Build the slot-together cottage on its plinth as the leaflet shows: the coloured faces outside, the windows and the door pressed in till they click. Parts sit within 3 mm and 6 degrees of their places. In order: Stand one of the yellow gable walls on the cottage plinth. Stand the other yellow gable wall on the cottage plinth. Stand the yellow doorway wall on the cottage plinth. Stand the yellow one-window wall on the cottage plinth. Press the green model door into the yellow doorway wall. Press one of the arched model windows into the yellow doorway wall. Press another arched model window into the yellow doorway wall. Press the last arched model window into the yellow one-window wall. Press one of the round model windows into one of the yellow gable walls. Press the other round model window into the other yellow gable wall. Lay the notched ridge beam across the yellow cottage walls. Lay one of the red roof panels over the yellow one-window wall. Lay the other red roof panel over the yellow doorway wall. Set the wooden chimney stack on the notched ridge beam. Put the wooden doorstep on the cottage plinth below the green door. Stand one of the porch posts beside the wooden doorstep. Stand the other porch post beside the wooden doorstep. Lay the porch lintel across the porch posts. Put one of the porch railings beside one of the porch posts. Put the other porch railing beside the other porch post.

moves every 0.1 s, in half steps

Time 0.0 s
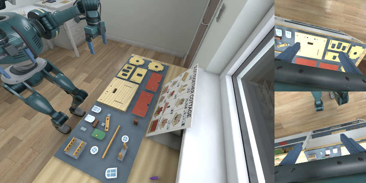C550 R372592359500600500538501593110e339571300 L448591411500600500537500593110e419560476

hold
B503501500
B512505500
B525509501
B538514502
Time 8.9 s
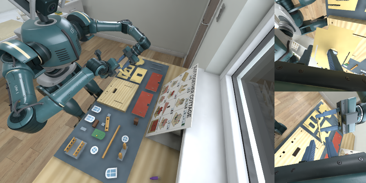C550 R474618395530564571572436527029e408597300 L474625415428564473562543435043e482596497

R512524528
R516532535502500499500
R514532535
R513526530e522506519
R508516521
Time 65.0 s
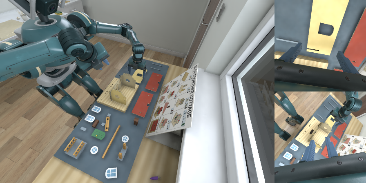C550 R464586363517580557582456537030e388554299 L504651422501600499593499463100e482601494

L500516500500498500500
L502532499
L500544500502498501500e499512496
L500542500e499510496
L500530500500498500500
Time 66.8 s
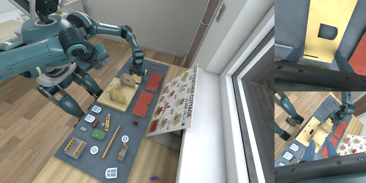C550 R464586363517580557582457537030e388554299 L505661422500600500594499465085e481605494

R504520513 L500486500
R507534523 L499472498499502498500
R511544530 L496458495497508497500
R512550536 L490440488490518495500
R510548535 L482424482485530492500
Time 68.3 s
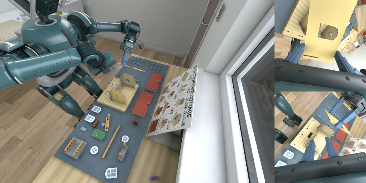C550 R468601374517580557582457537030e396555301 L480612401469576443511443419085e480600500

L441470467465568525500
L442482471468566528500e512536432
L447496476474560526500
L457506481479550523500
L469510486487536518500
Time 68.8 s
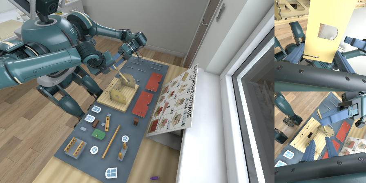C550 R468601374517580557582457537030e396555301 L466608395425550456485423438085e482610483

L481506491493524512500
L489504497497512505500
L496502499
hold
hold
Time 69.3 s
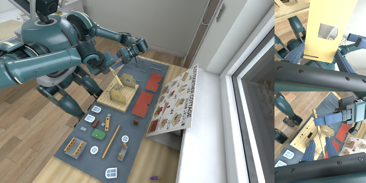C550 R468601374517580557582457537030e396555301 L463609393418544463483420443085e482612478

R503516510
R506532519
R510546528501500502500
R511548532
R508540527
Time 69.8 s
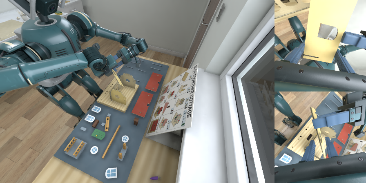C550 R469608378516580557582457537030e401557303 L463609393418544463483420442085e482612478

R505524517
hold
R501502502
hold
R500500500500500500470
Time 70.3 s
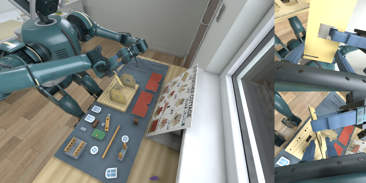C550 R470613381516580557582457537030e403558304 L463609393418544463483420442085e482612478

hold
hold
hold
hold
hold
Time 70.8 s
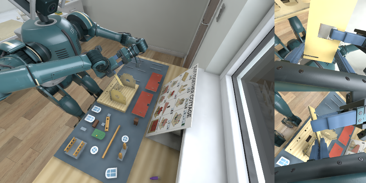C550 R470613381516580557582457537003e403558304 L463609393418544463483420442085e482612478

hold
hold
L500500500500500500515
hold
hold
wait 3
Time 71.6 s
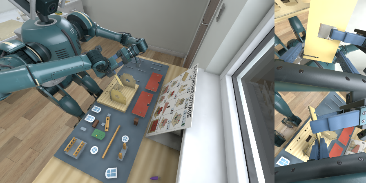C550 R470613381516580557582457537003e403558304 L463609393418544463483420442100e482612478

L504498501
L512494505
L520488513
L531486522500498500500
R504498499498504501500 L538486539500492500500
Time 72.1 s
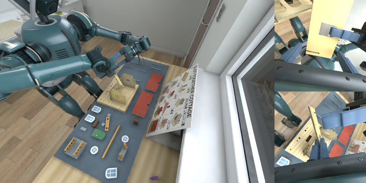C550 R470613381516580557582457537003e403558304 L467607396418544463483420442100e482611479

R512496499493512504500 L541490557500486500500e494492558
R522494498483524507500 L537500577500480500500e484494588
R536492496477538513500e520432557 L531510593500474500500
R548490492470550517500 L526516605500468500500
R554490491463560523500 L524518612500466500500
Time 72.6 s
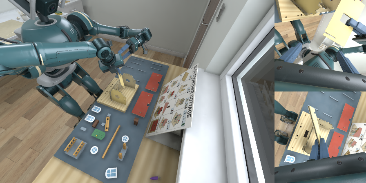C550 R479611380521591534595472515003e407545314 L477608420430544445497420440100e476610503

R555496490463564529500 L522518604500468500500
R554504491466564533500 L518516591500472500500
R547516491471558531500 L516512570500480500500e446472574
R538526493478548525500 L511508551501486502500e462476548
R526530497485536519500 L506504527501492502500e480484524
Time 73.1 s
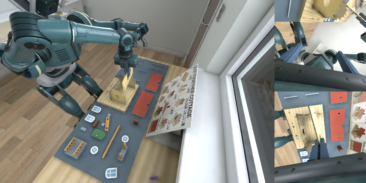C550 R491614378504600502595496469003e423540341 L481611439442544431510420441100e461606527

R514528498493522512500e533530522 L503504510e490496509
R508524498497510505500e519524501
R503520497e511516495 L500500500
R500514500
hold
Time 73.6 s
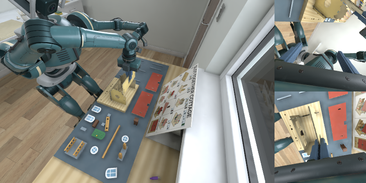C550 R492619377501600499593499463003e428545344 L481611440442544431510420441100e460605528

R500502500
hold
hold
R500510500501500502500
R502520499
R501524498
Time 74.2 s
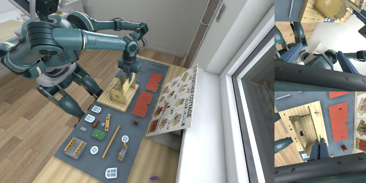C550 R493622377500600499593500463003e428546344 L481611440442544431510420441100e460605528

R499524498e507516490
R499530498e510524485
R500538500
R500538500
R500532500
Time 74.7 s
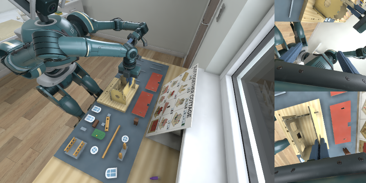C550 R492631377500600499593500463003e431551341 L481611440442544431510420441100e460605528

R500518500
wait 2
R500500500
R500502500502500499500
R500504500
R500504500
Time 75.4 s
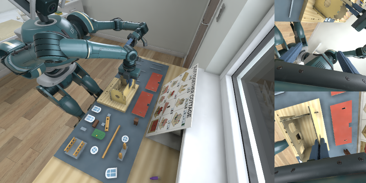C550 R492632377500600500593500463003e431552341 L481611440442544431510420441100e460605528

R500506500
R500508500
R500510500
R500510500
R500510500
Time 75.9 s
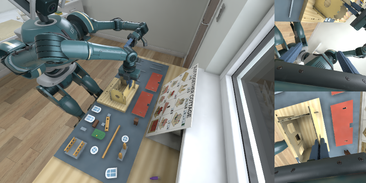C550 R492635377500600500593500463003e432553341 L481611440442544431510420441100e460605528

R500510500
R500512500
R500512500
R500512500
R500512500
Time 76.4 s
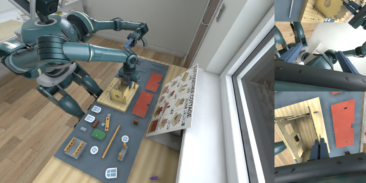C550 R492637377500600500593500463003e432555341 L481611440442544431510420441100e460605528

R500512500
R500512500
R500512500
R500512500
R500510500
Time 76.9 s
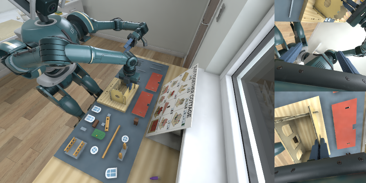C550 R492641377500600500593500463003e433556341 L481611440442544431510420441100e460605528

R500510500
R500512500
R500512500e504516491
R500512500e504520486
R500512500e504514493
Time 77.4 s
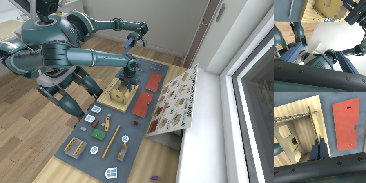C550 R492643377500600500593500463003e434559339 L481611440442544431510420441100e460605528

R500510500
hold
hold
hold
R500500500
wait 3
R500500500500500500519
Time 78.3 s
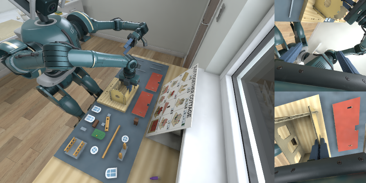C550 R492645377500600500593500463003e434560339 L481611440442544431510420441100e460605528

hold
hold
hold
hold
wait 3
R500498500
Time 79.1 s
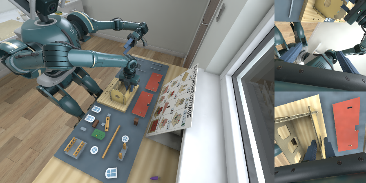C550 R492645377500600500593500463022e434560339 L481611440442544431510420441100e460605528

R500492500
R499482498
R499466498
R498452494502504499534
R491440484500512500500
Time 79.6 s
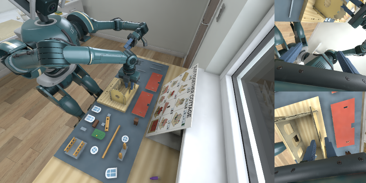C550 R492636376500600501592500461030e433557338 L481611440442544431510420441100e460605528

R481440470501522502500
R472442452501534502500
R462454434501546502500
R453468418501556502500e442472437
R449486409501562502500e439490426
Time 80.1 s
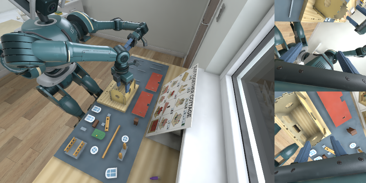C550 R483624360500600501570501429056e421547327 L481611440442544431510420441100e460605528

R448506405499564502500e440508422
R448524407499562502500e444526420
R449540411501562502500e443544419
R450550412501562502500e443550425
R450556414499560502500e443554433
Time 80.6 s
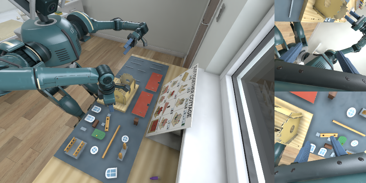C550 R470632338499600502526502403056e405555307 L481611440442544431510420441100e460605528

R451558416499558502500e441558440
R450558414500558500500e436560445
R453554418500556500500e439556455
R461548430500550500500e447542467
R469540444499540502500e458536477
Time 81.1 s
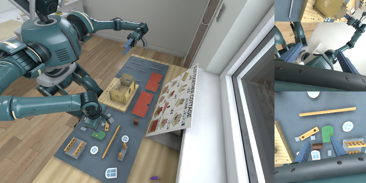C550 R457647316500600502472502404056e390569293 L481611440442544431510420441100e460605528

R478528460499526502500e470532484
R486518475500516500500
R495516489
R499514496
R500510500
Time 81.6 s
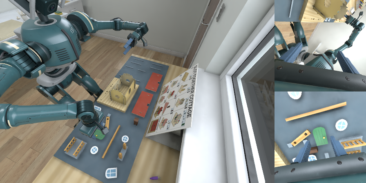C550 R455652311500600502462501407056e385574291 L481611440442544431510420441100e460605528

hold
hold
hold
R499514502498500501500
R499530502496500501500
R499540502
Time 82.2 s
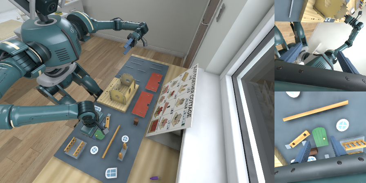C550 R454655312499600500462500407056e387575291 L481611440442544431510420441100e460605528

R501538502498498501500
R498528501
R500516500
hold
R500502500
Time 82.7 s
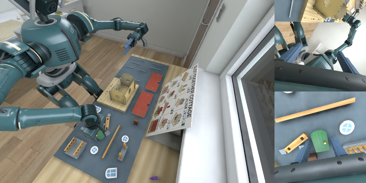C550 R454661312499600500463499407056e388577291 L481611440442544431510420441100e460605528

R500500500500500500481
hold
hold
hold
hold
hold
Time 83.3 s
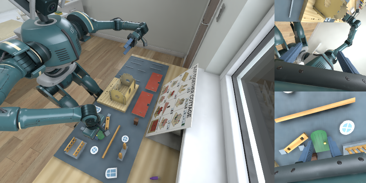C550 R454661312499600500463499407041e388577291 L481611440442544431510420441100e460605528

R500500500499500498495
hold
hold
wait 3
R500494500
R500486500
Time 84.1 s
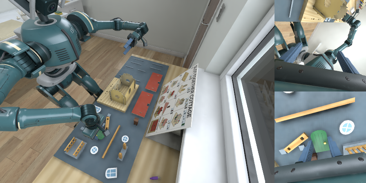C550 R454661312500600499463499407041e388577291 L481611440442544431510420441100e460605528

R501472504500498500500
R505462511504494499500
R513452532509484493500
R519446553513472488500
R526442576518460482500e501484504
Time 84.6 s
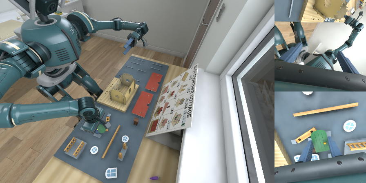C550 R456652317503600503471504404041e386575291 L481611440442544431510420441100e460605528

R533440593523450479500
R532436605526446476500
R528434611528448475500
R521430610530450473500
R516430612530454473500
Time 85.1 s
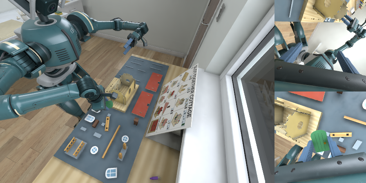C550 R464636342516594529518526405041e389573292 L481611440442544431510420441100e460605528

R510436614530456473500e516502504
R505444617531458470500e521504507
R501460620534460467500
R496476624538464464500
R493490627541468461500
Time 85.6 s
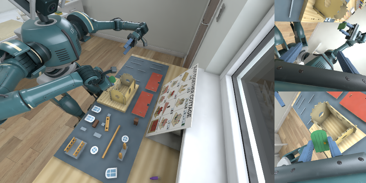C550 R465621376522573564564539433041e395577294 L481611440442544431510420441100e460605528

R491496629542474457500
R493494627545482454500
R493488621546490451500
R499486598541502455500
R503484576535510461500
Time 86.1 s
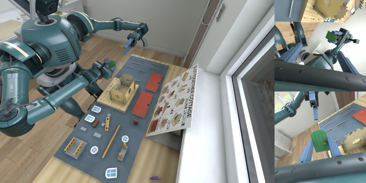C550 R464619406532536587585529457041e404593297 L481611440442544431510420441100e460605528

R500480566532512466500e557444533 Le500498500
R503478555530518466500e570428548
R515482539527532465500e567476552
R524484526527542465500e560532549
R529488508524556468500e554566551
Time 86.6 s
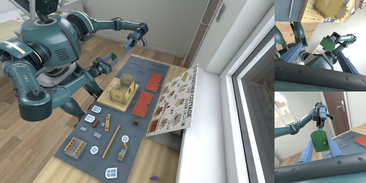C550 R466614421554499584583514447041e420587308 L481611440442544431510420441100e460605528

R530494487519568474500e550576556
R525504464512576482500
R519520444505580490500
R511532430500580500500
R501544423498578507500
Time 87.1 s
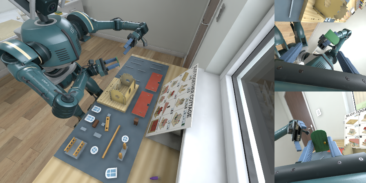C550 R472616411593479529532509406041e428609323 L481611440442544431510420441100e460605528

R488560422495574512500e484602546
R479578427494566516500e457620537
R474594432493556519500e429626527
R473600441493546519500e415616522
R474594453494536516500e416592518
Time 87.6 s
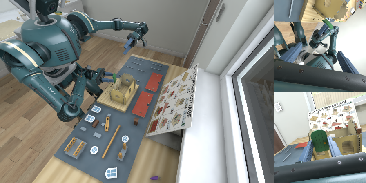C550 R467637394597494476477503403041e415638331 L481611440442544431510420441100e460605528

R482580466498526513500e428568517
R490554478498516509500e449542511
R498532486499508504500e469524507
R508514491499504502500e482512501
R513504494e489506499
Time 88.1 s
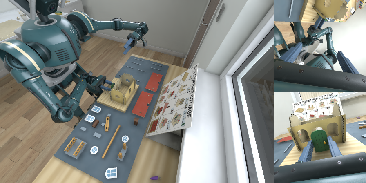C550 R465650388593500463463499407041e403649334 L481611440442544431510420441100e460605528

hold
hold
hold
R510496499502498499500e498502499
R519492501e494504500
